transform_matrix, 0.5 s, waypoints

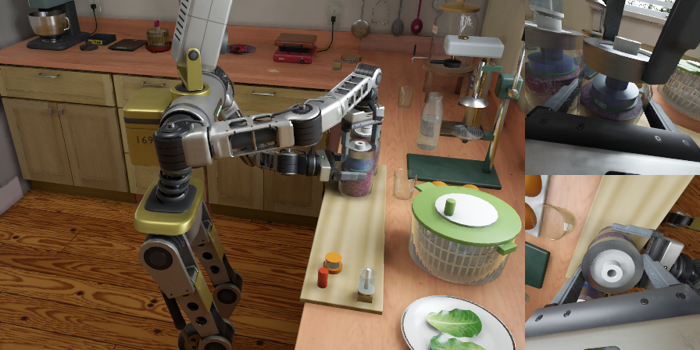R 504 76 1074, 0 0 -100, -84 -55 0, 93. L 504 76 1008, 99 14 -8, 14 -99 0, 100. Base. Camera 334 -1221 1703, -7 87 -49, 100 9 0
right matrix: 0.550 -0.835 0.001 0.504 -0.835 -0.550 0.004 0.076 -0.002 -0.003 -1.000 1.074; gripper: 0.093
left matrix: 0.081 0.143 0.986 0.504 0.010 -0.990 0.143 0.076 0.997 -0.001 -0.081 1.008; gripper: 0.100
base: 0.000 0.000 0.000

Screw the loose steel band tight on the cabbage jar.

right matrix: 0.648 -0.762 0.001 0.504 -0.762 -0.648 0.003 0.076 -0.002 -0.003 -1.000 1.073; gripper: 0.110
left matrix: 0.083 0.139 0.987 0.504 0.015 -0.990 0.138 0.076 0.996 0.003 -0.084 1.007; gripper: 0.090
